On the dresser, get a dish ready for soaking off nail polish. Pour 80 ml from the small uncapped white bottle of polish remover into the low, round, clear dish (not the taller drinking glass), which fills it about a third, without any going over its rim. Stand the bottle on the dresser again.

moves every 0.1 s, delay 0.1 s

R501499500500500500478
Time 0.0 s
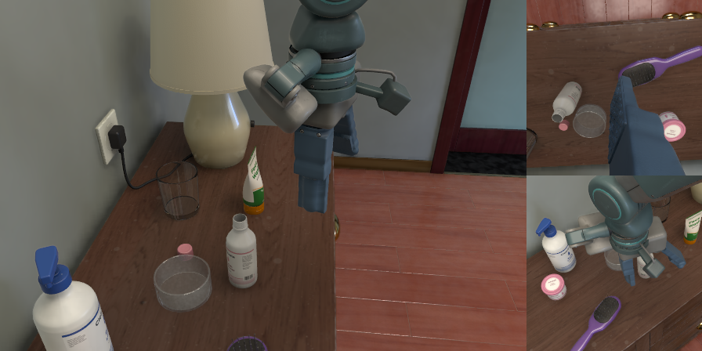C534 R513581360500600500455500411090e584453370

R501500501500499502500
R501503503499499504500
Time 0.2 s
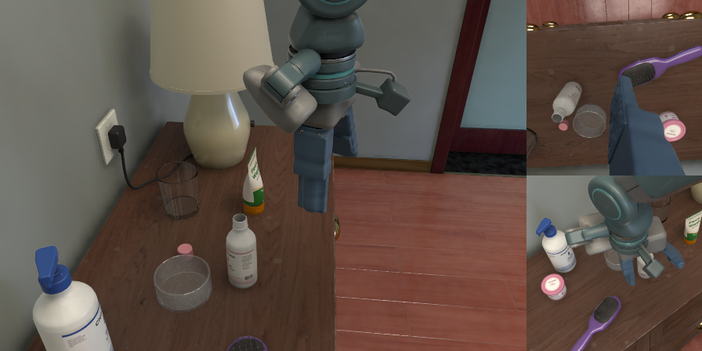C534 R513581360499600500455500410069e584453369

R500509507499498508500
R498516511499496512500
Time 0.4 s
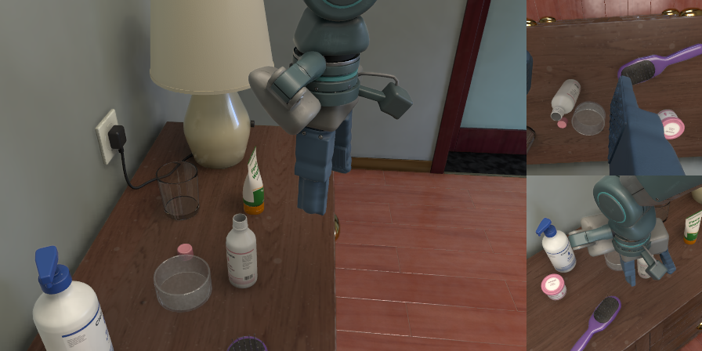C534 R512583361494600499457497410068e585453370

R498520513499494515500
R499523514500494516500
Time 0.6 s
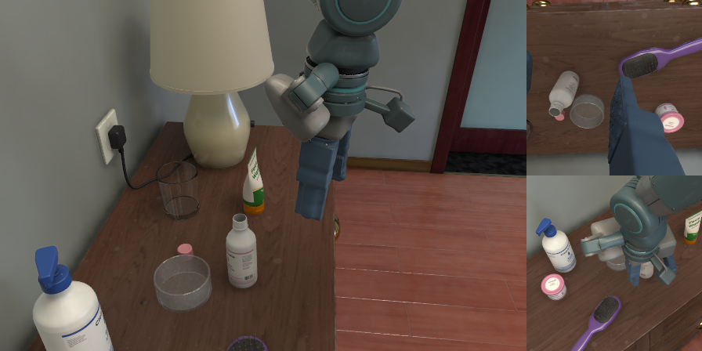C534 R511588364483599498461491408068e585453372

R500524515501494517500
R500525516502495516500
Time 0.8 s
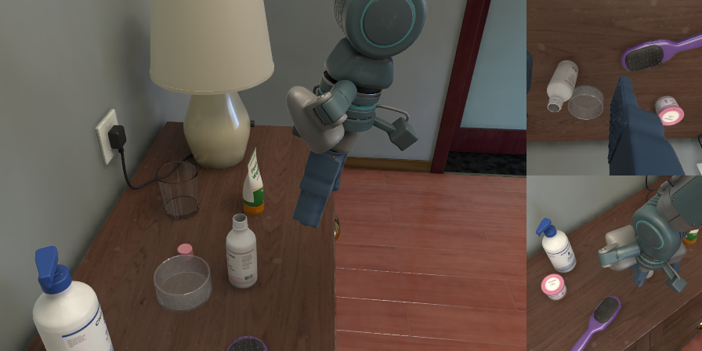C534 R511594367471596497467488406068e584453373

R500526516503495515500
R499526515503495515500
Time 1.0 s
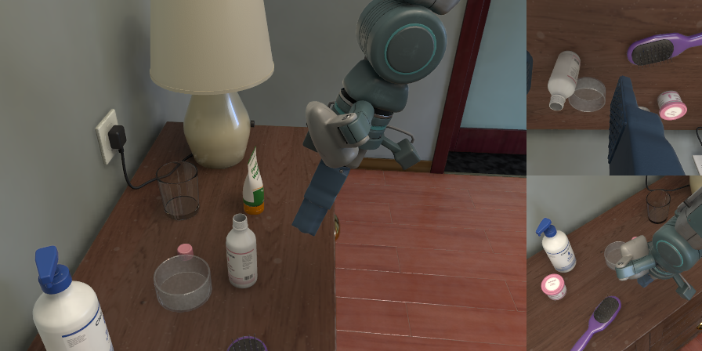C534 R511600370461592498472486405068e580456374

R499526516504495515500
R499526516505495515500
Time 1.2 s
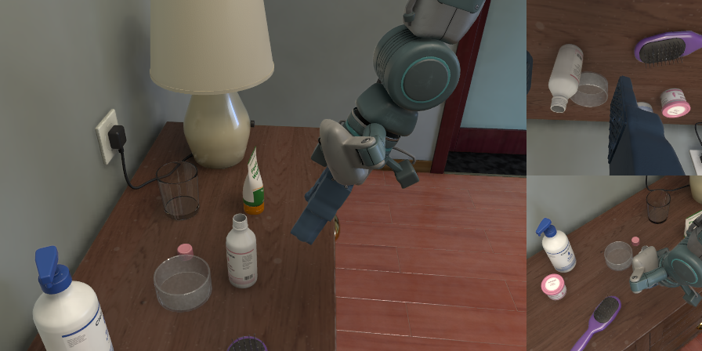C534 R510606373451587499477486404068e575460376

R498526514505495515500
R496525513506496515500
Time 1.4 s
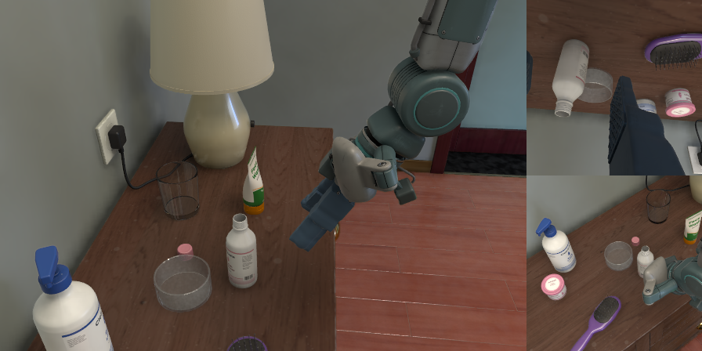C534 R510612376442582500483488402068e569466377

R494524512507496516500
R494523511507495516500
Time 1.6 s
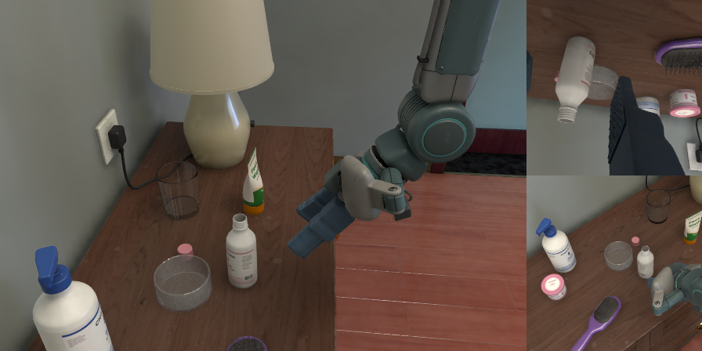C534 R508617379433575502487491401068e561475378

R494520509507496515500
R493515507506497514500
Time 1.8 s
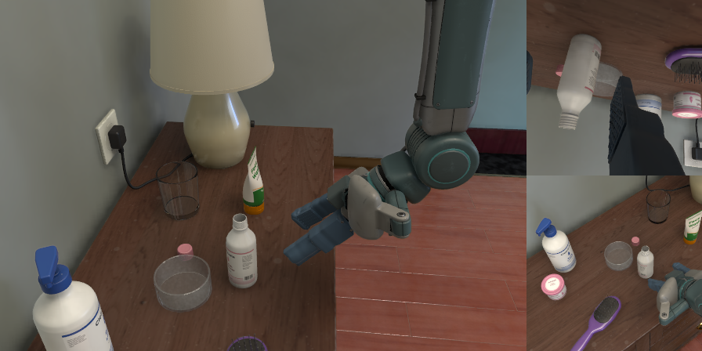C534 R507622381426567503491495400068e555484380

R495510504505498511500
R497505502503499507500
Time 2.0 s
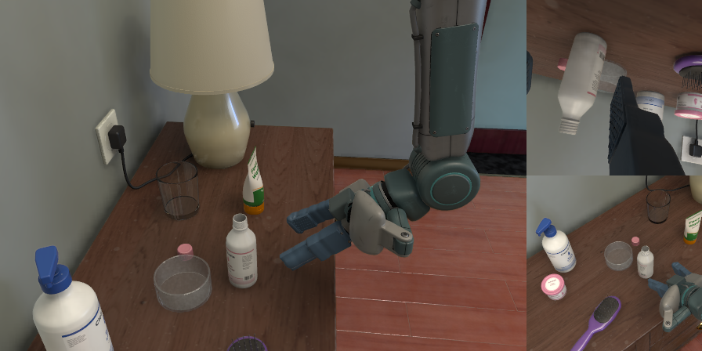C534 R505625382420560504493498400068e551492380

R498502501502499504500
R500500501
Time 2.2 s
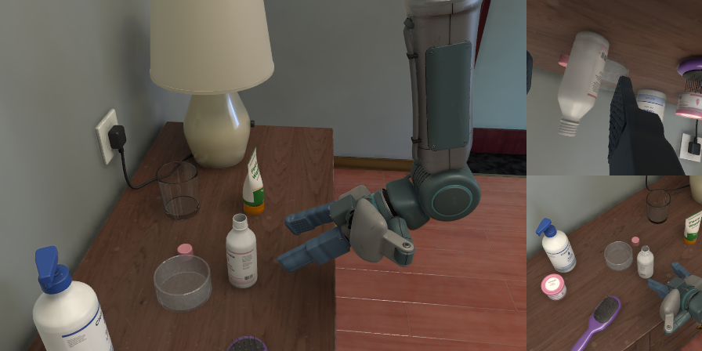C534 R505626382418558505494500400068e550494380

hold
hold
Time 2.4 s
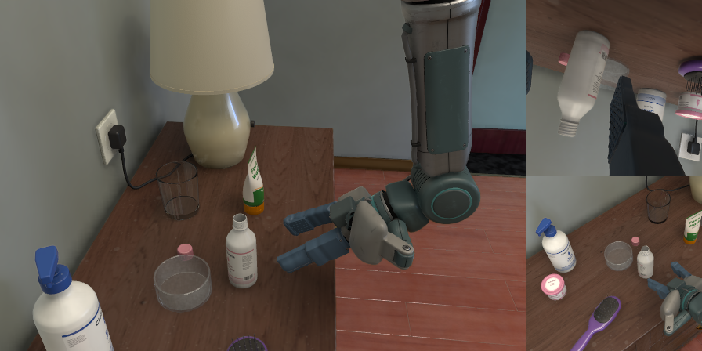C534 R505626382418557505494500400068e549494380

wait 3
R502498500
R502497500
hold
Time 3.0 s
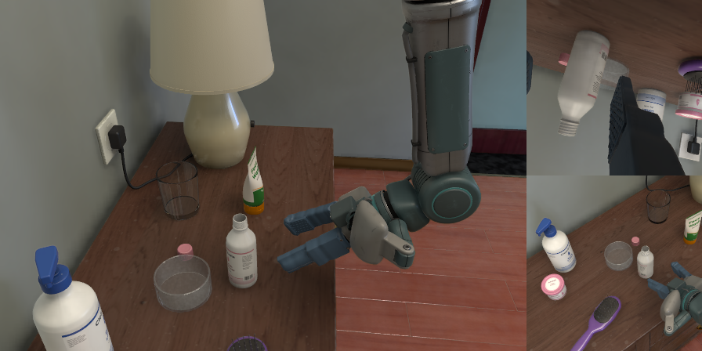C534 R505626382418557505494500400068e550494380

hold
R500499501
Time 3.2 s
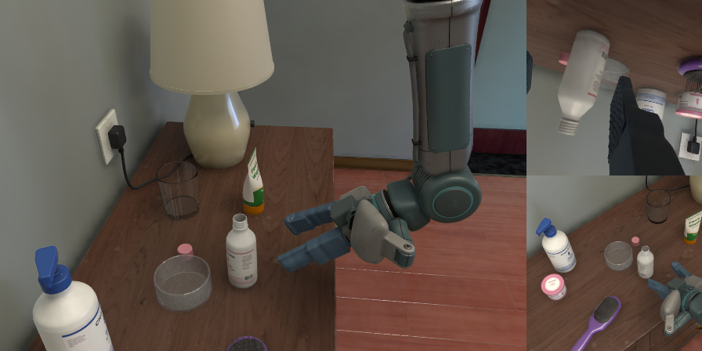C534 R505625382418557505494500400068e550494380

R496502502
R489505503
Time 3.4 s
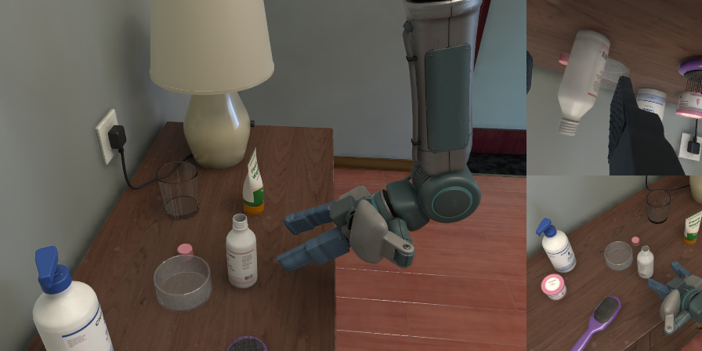C534 R504626383418557505494500400068e549494380

R479508504
R472511504
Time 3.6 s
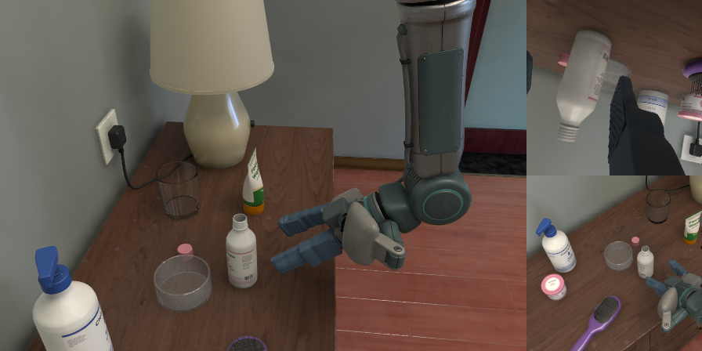C534 R499628383418557505494500400068e549496381

R469512505
R470510506
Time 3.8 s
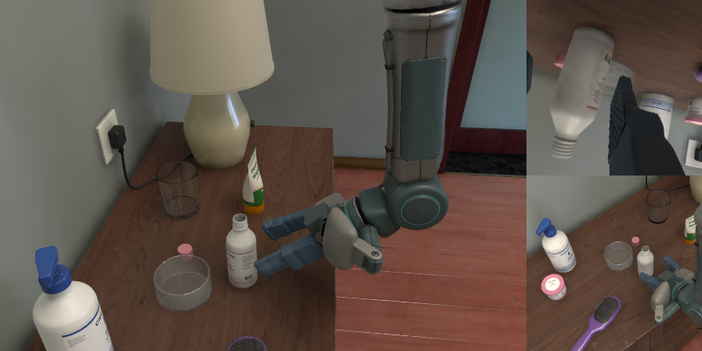C534 R492631384418557505494500400068e547499382

R476507506
R483505506
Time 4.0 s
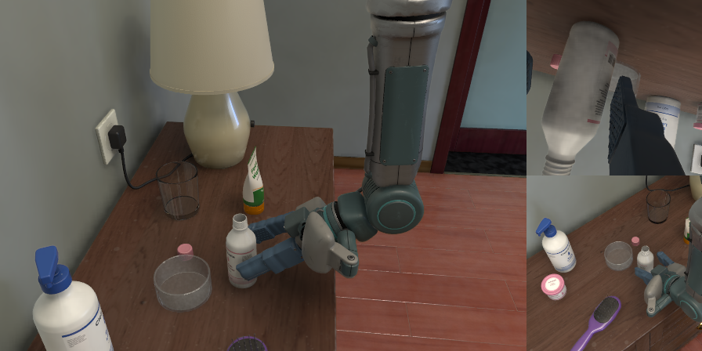C534 R486633386418557505494500400068e547501383

R490503505
R495501503
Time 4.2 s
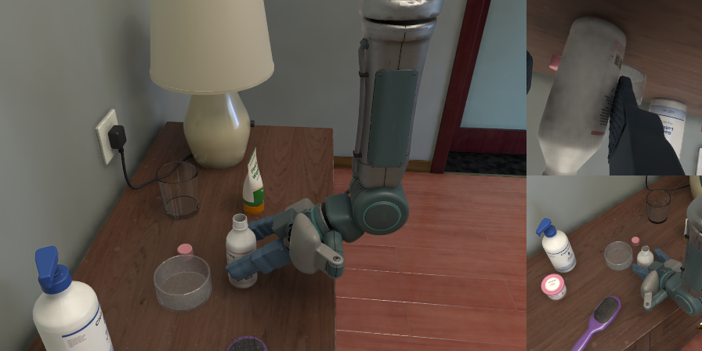C534 R484634387418557505494500400068e546503384

hold
hold
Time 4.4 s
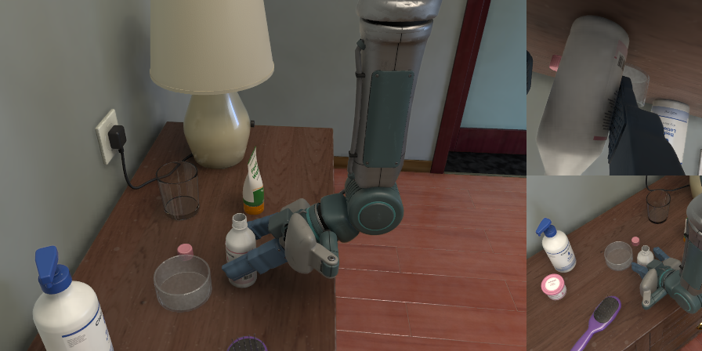C534 R483635387418557505494500400068e546503384

R502498500500500500475
hold
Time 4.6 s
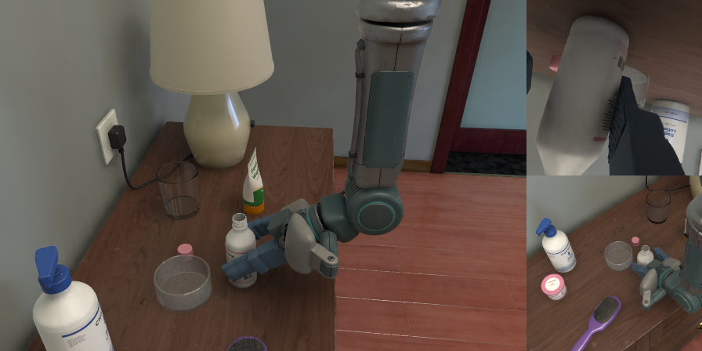C534 R483635387418558505494500400068e546503384

hold
hold
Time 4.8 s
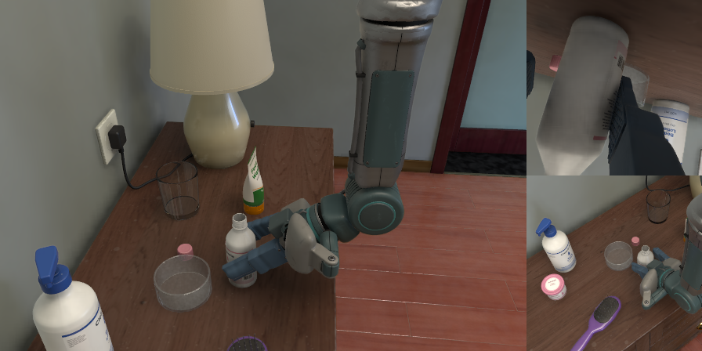C534 R483635387418558505494500400047e546503384

hold
hold
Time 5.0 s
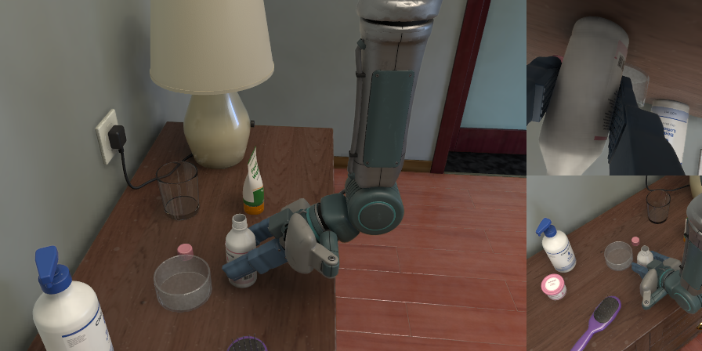C534 R483635387418558505494500400046e546503384

hold
R501498501500500501497
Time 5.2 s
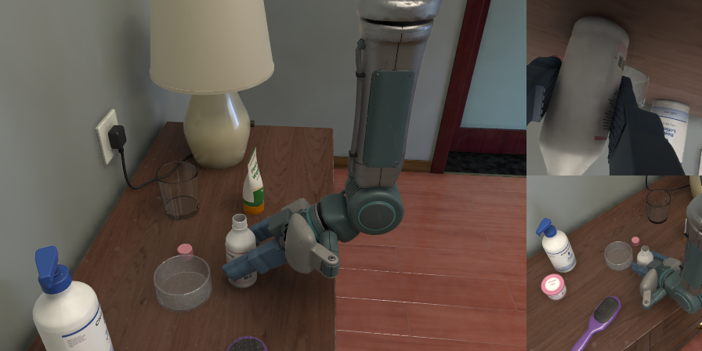C534 R483635387418558505494500400046e546503384

hold
hold
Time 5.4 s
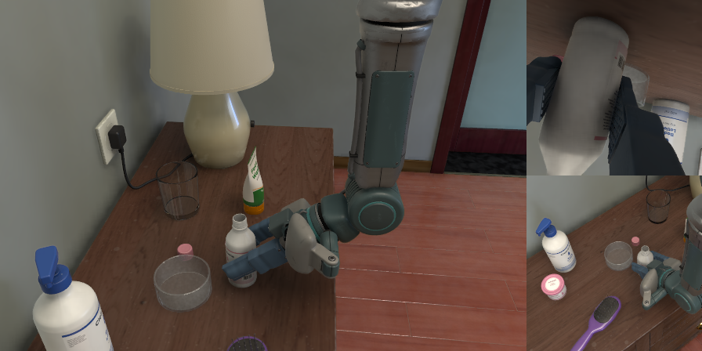C534 R483634387418557505494500400046e546503384

hold
hold
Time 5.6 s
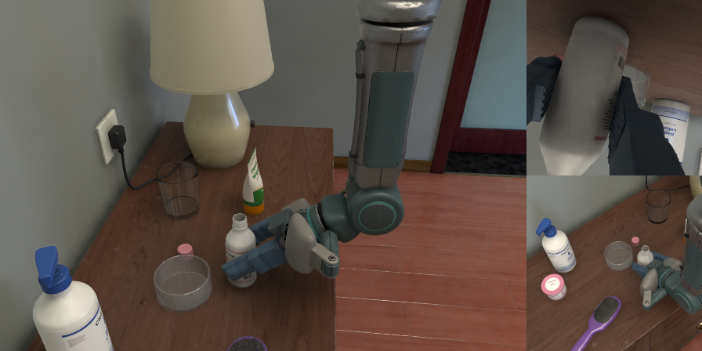C534 R483634387418557505494500400046e546503384

hold
R501495500
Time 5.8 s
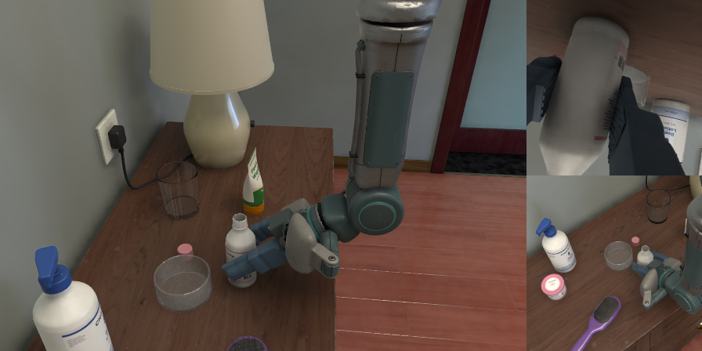C534 R483634387418557505494500400046e546503384

R501491501501499499500
R501486502505497495500
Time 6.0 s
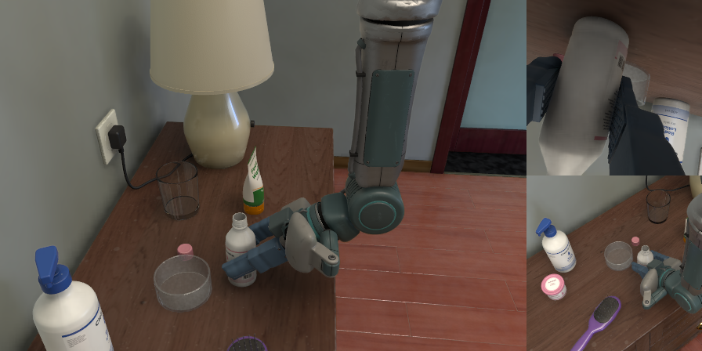C534 R483633387418558504495501400046e547501384

R501484504509495491500
R500486505511493488500
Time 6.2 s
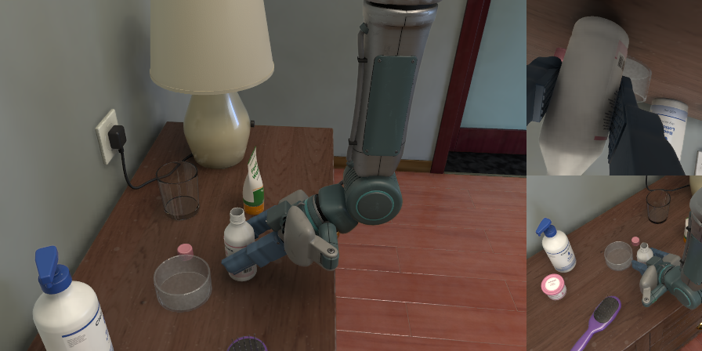C534 R483630388422562505499507400046e549496384

R500490507511492487500
R501493508510492486500
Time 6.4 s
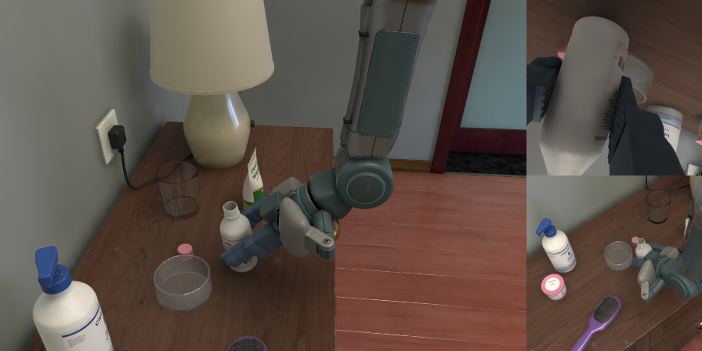C534 R483628389428569506506515401046e551491384

R501496508509491486500
R501497508508491486500
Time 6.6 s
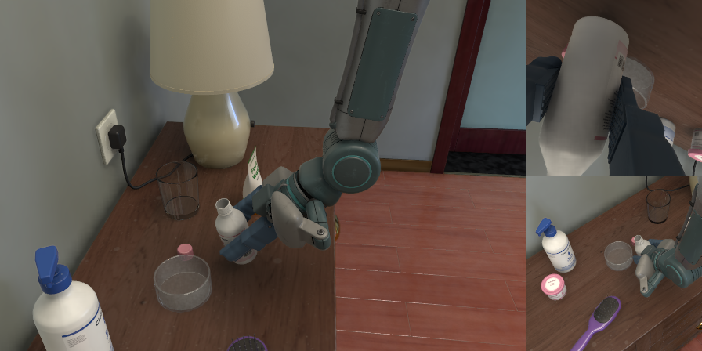C534 R483628391436576507515521403046e553488385

R501497508507491486500
R501498508506490486500
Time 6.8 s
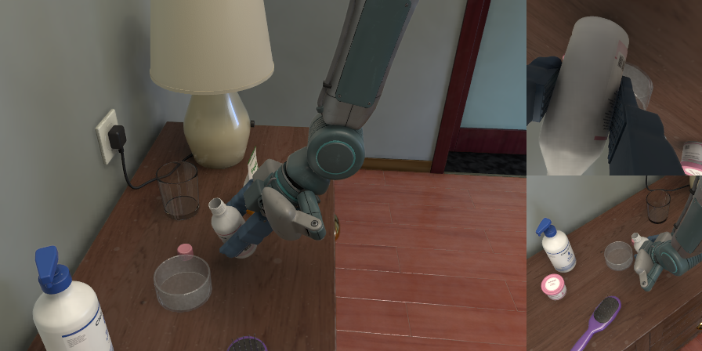C534 R483628392444582507523524406046e554486385

R501499507505489487500
R501499505503492490500
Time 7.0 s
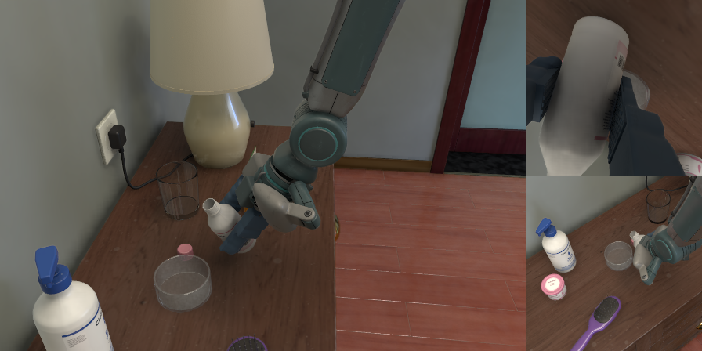C534 R483628394452587506534524409046e555485387

R501499504502495493500
R502499503501496495500
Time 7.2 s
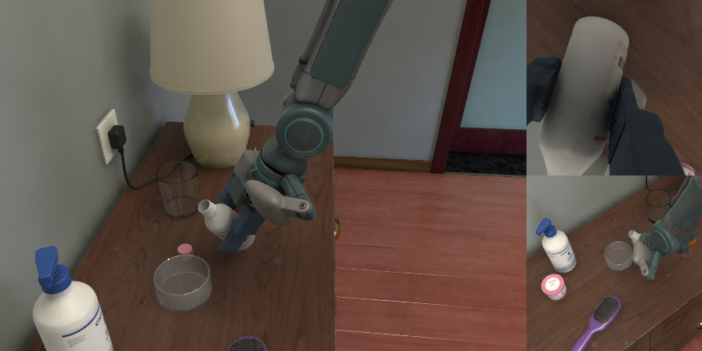C534 R482628395457590505539524411046e555485387

R502499504501496496500
R502499505502496495500
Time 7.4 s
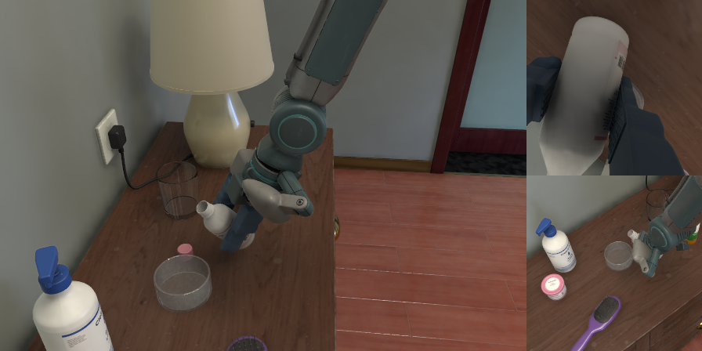C534 R483628395460591505542523412046e555485388

R502499504501495494500
R502499503500492492500
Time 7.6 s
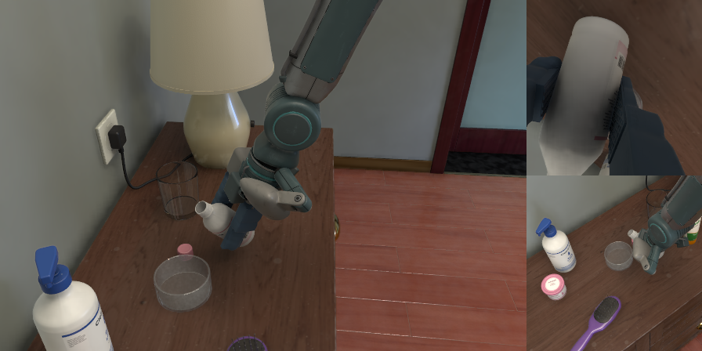C534 R483628396464593504546522414046e555486388

R502500504499489489500
R502501505498487487500
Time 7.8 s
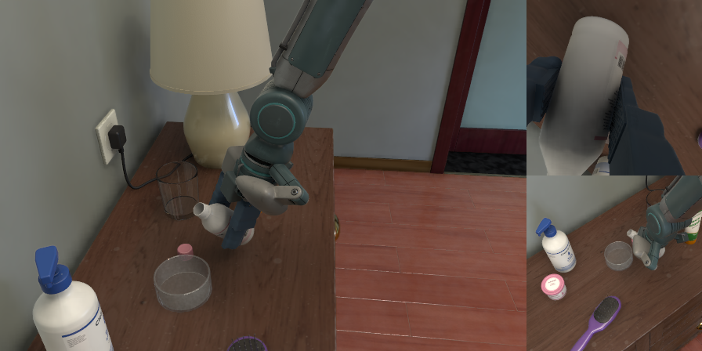C534 R483629397471596501555517418046e554487390

R503502506497487487500
R503501505497488489500
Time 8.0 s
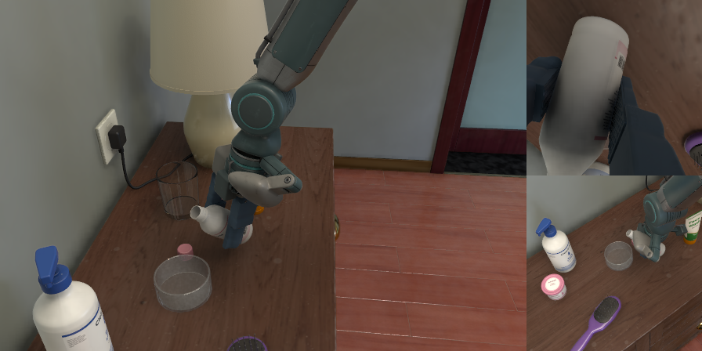C534 R483630398481598496564509424046e553490392

R503500504497490492500
R502499502498493495500
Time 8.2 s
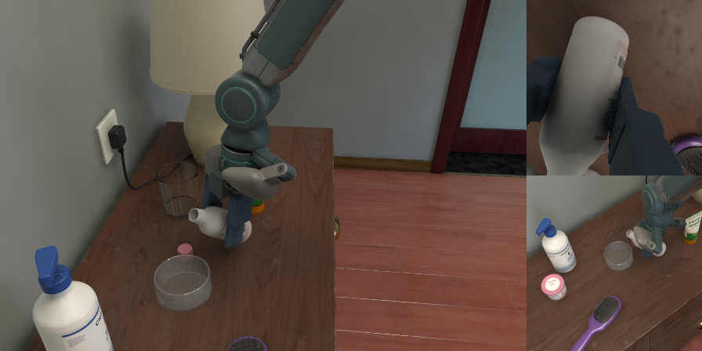C534 R484630399488599493570503429046e552492393

R502499502498496497500
R502499501499498498500
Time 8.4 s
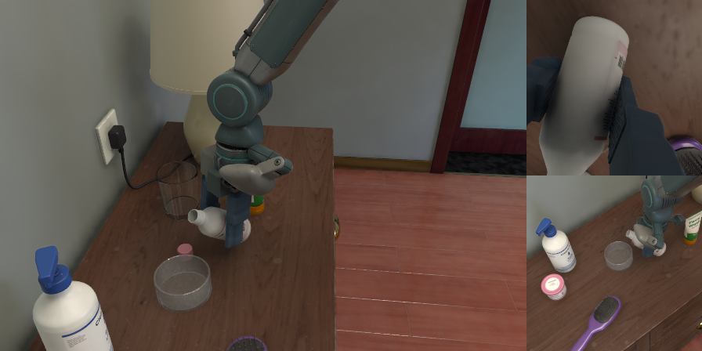C534 R484630399491599491573500431045e551494394

hold
hold
